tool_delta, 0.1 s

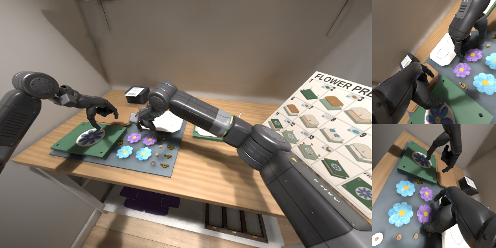R -162 369 374, -1 100 1, -84 -1 54, 43, tips 15 7 125, 15 86 126, 6 44 74, -10 40 66, -21 39 60. L -330 332 403, 1 100 1, -53 1 -85, 43, tips 15 -7 124, 15 -87 125, 6 -43 74, -10 -40 66, -21 -39 60. Base. Head 0 30. Camera 433, 0 65 76, 100 0 0

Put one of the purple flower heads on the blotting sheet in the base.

R499500508499500500500t500500500i501501500m500500499r500500500l501500500 L501499500500500500501t500500500i500501500m500500500r500500500l501500499 B500500500
